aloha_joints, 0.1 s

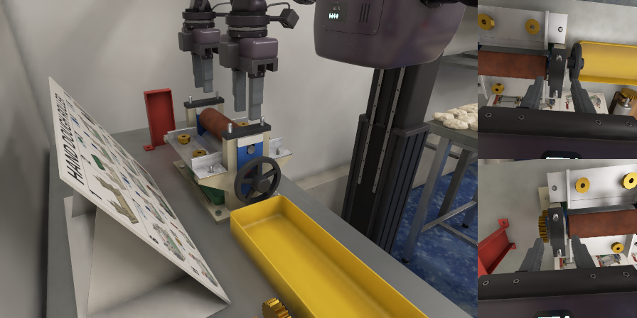R joints 129 30 -124 114 -65 25 -10, 437 -124 217, 0 0 -100, 0 100 0, 42. L joints 134 18 -129 112 -54 30 -1, 437 77 217, 0 0 -100, 0 100 0, 42. Torso joints 786. Base. Camera 696 526 391, -42 -78 -47, -88 48 -1
[2.334, 0.319, -2.253, 1.952, -0.938, 0.522, -0.017, 0.38, 2.247, 0.517, -2.164, 1.987, -1.134, 0.434, -0.178, 0.38, 0.786, 0.000, 0.000, 0.000]

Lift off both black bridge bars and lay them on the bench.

[2.294, 0.309, -2.265, 1.947, -0.923, 0.481, -0.014, 0.38, 2.208, 0.521, -2.177, 1.989, -1.107, 0.391, -0.175, 0.38, 0.786, 0.000, 0.000, 0.000]
